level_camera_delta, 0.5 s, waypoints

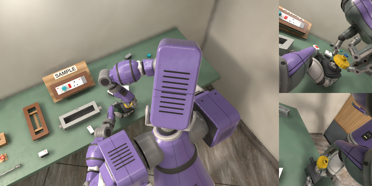R -81 1108 623, 0 100 0, 90 0 -43, 42, tips 16 17 124, 24 74 126, 6 74 125, -10 44 55. L -105 1175 623, 76 45 46, 51 0 -86, 56, tips 15 -10 124, 21 -81 125, 3 -81 125, -13 -81 122. Base. Camera 1210, -2 85 53, 100 2 0

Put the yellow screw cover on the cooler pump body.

R490517504500500500485t501529492i498485497m500486496r500500500 L500500500500500500485t501469494i500517498m500511498r500505500 B500500500
